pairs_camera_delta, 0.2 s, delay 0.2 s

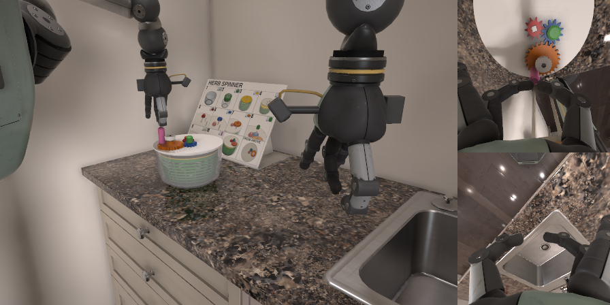R 143 60 408, 1 95 32, -1 -32 95, 30, tips 0 -25 129, 23 103 129, 0 22 131, -23 102 130. L -194 -79 917, 3 95 31, 36 28 -89, 4, tips 0 14 130, 23 -102 129, 0 -8 131, -23 -102 129. Base. Camera 386, -2 -95 -31

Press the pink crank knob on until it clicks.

R: position x=+0 y=+0 z=+0 grip=+1 thumb thumb_x=+0 thumb_y=+0 thumb_z=+0 index index_x=+0 index_y=+0 index_z=+0 middle middle_x=+0 middle_y=+0 middle_z=+0 ring ring_x=+0 ring_y=+1 ring_z=-1 | L: position x=-1 y=+4 z=+2 grip=-4 thumb thumb_x=+0 thumb_y=-6 thumb_z=-1 index index_x=+0 index_y=+0 index_z=+0 middle middle_x=+0 middle_y=+5 middle_z=+0 ring ring_x=+0 ring_y=+0 ring_z=+0 | base forward=+0 left=+0 turn_left=+0.0
